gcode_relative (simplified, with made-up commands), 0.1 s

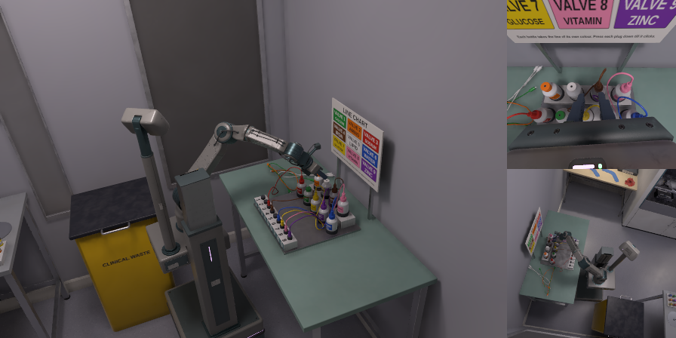R -265 -582 234, -4 -65 -76, -100 2 3, 25. Base. Camera -1606 340 1295, 78 -33 -53, -44 -89 -9

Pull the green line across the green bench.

G91 G1 X19.1 Y1.7 Z5.0 A2.2 B0.9 C3.5 S25.5
